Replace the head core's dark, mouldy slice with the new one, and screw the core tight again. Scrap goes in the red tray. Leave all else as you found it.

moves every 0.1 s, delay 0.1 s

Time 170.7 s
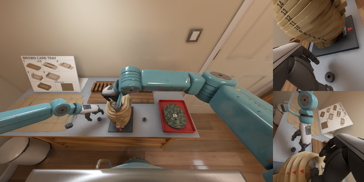C549 R467598311499600501414499551020t517523607i517571608m506544574e562557299 L431640314500600500418500443043t515493625i515414626m506457575e368559254 E500549

hold
hold
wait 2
R501501500
hold
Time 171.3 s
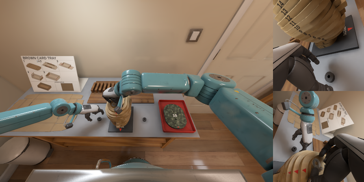C549 R467599311498600501414498551020t517523607i517571608m506544574e562558299 L431640315500600500418500443043t515493625i515414626m506457575e368559254 E500549

R500501500
hold
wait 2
R500501500
hold
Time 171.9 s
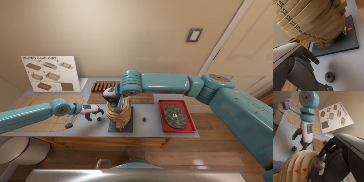C549 R467600311498600501414498551020t517523607i517571608m506544574e562558299 L431640315500600500418500443043t515493625i515414626m506457575e368559254 E500549

hold
hold
R500501500
hold
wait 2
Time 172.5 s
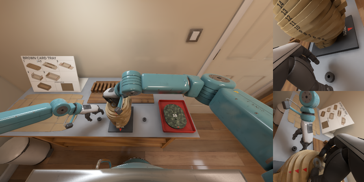C549 R467600311498600501414498551020t517523607i517571608m506544574e562558299 L431640315500600500418500443043t515493625i515414626m506457575e368559254 E500549

R500501500
hold
R500502500
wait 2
Rt500503500i500498500
Rt500503499i500497499m500500499
Rt500504499i500496499m500500497
hold
Rt500503500m500500497
Ri500498500m500500497
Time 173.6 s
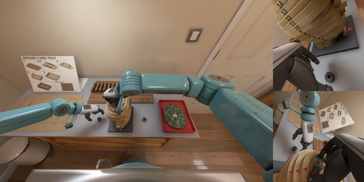C549 R467600311498600501414498551014t517527605i517567607m506544571e562558299 L431640315500600500418500443043t515493625i515414626m506457575e368559254 E500549

Rm500500497
Rt501502500i500498500m500500497
Rt501503500i500498500m500500497
Ri500498500m500500497
R500500500i500498500
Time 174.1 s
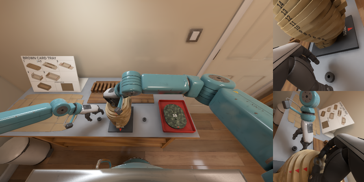C549 R467601311498600501414498551009t517530605i518564607m506544566e562558299 L431640315500600500418500443043t515493625i515414626m506457575e368559254 E500549

Rt500502500i500498500m500501498
hold
Rt500503499i500497499
Rt501503499
hold
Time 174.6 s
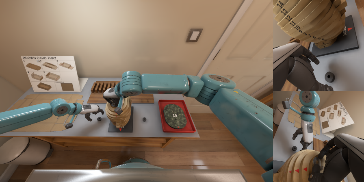C549 R467600311498600501414498551009t517531606i518564607m506545564e562558299 L431640315500600500418500443043t515493625i515414626m506457575e368559254 E500549

hold
hold
hold
hold
R500497500
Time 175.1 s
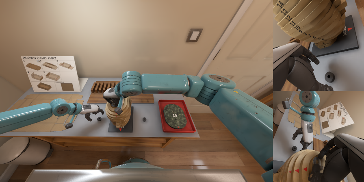C549 R467600311498600501414498551009t518531606i518564607m506545564e562558299 L431640315500600500418500443043t515493625i515414626m506457575e368559254 E500549

R500493500
R500490500
R500490500
R499490500
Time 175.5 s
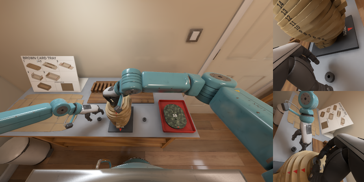C549 R467597311498600501414498551009t518531606i518564607m506545564e562556299 L431640315500600500418500443043t515493625i515414626m506457575e368559254 E500549

R499491500
R500494500
hold
hold
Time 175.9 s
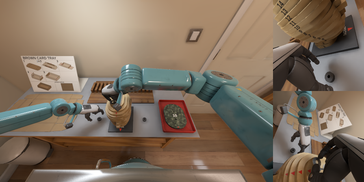C549 R467594311498600501414498551009t518531606i518564607m506545564e562555300 L431640315500600500418500443043t515493625i515414626m506457575e368559254 E500549

hold
R504501503
R508502505
R509504505
R507504504
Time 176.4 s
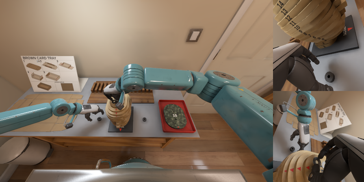C549 R469595312498600501414498551009t518531606i518564607m506545564e563555300 L431640315500600500418500443043t515493625i515414626m506457575e368559254 E500549

R504504503
R502503502
hold
R500501500
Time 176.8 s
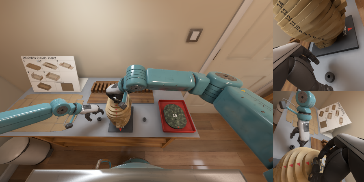C549 R471597313498600501414498551009t518531606i518564607m506545564e566556299 L431640315500600500418500443043t515493625i515414626m506457575e368559254 E500549

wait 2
R499501499
R499502499
R500503500
R500505500
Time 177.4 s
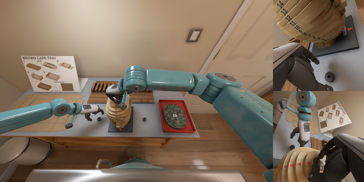C549 R470597313498600501414498551009t518531606i518564607m506545564e565557299 L431640315500600500418500443043t515493625i515414626m506457575e368559254 E500549

R500506500e500500500
R500505500
R500504500t499503499
R500504500
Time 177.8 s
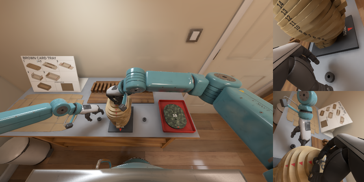C549 R471599313498600501414498551009t518531606i518564607m506545564e565557299 L431640315500600500418500443043t515493625i515414626m506457575e368559254 E500549

hold
R500501500
Rt500502499m500499501
Rm500499502
Rt500501500i500498500
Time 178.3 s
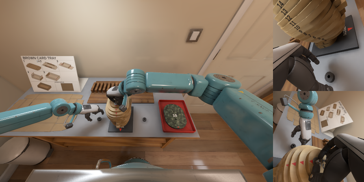C549 R471600313498600501414498551009t517531606i518564607m506544565e565557299 L431640315500600500418500443043t515493625i515414626m506457575e368559254 E500549

Ri500499500m500501500
Rt500499500i500501500m500501498
Ri500502500
Rt500498500i500503500m500500499
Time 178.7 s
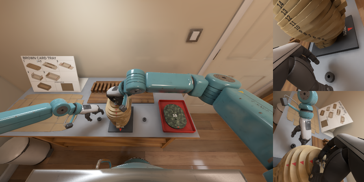C549 R471600313498600501414498551009t517530606i518564607m506545565e565557299 L431640315500600500418500443043t515493625i515414626m506457575e368559254 E500549

Rt499492501i499507500m500499504
Rt500493501m500500506
Rm500500506
Rt500497500m500500505
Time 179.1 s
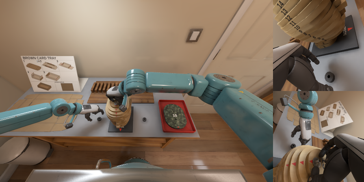C549 R471600313498600501414498551019t517524607i517571607m506544569e565557299 L431640315500600500418500443043t515493625i515414626m506457575e368559254 E500549

Rm500499504
Rm500499503
hold
hold
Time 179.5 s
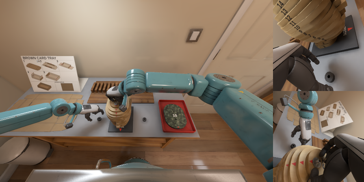C549 R471600313498600501414498551021t517522607i517571607m506543574e565557299 L431640315500600500418500443043t515493625i515414626m506457575e368559254 E500549

hold
R500499500t500500499
R500493500
R500486501t500501500
R498484506500502500500
R497486513500505500500
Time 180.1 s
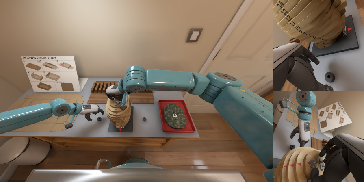C549 R470596314498600501415498552020t517522606i517571607m506543574e565555300 L431640315500600500418500443043t515493625i515414626m506457575e368559254 E500549

R496492518500507500500
R496497520501507501500
R496499517501506501500
R497500513500505500500
